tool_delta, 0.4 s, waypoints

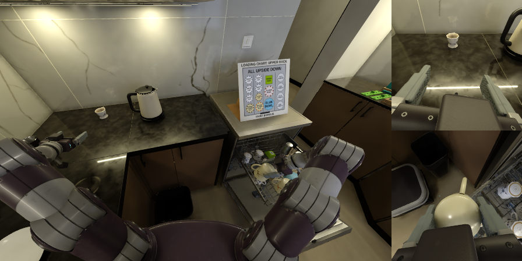R 403 674 394, -56 80 20, 25 -6 97, 73. L -612 461 460, -20 31 93, 98 16 15, 93. Base. Head 0 43. Camera 1465, 0 68 73, 100 0 0

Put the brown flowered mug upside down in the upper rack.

R395481504505494527490 L449367428542472466500 B500500500
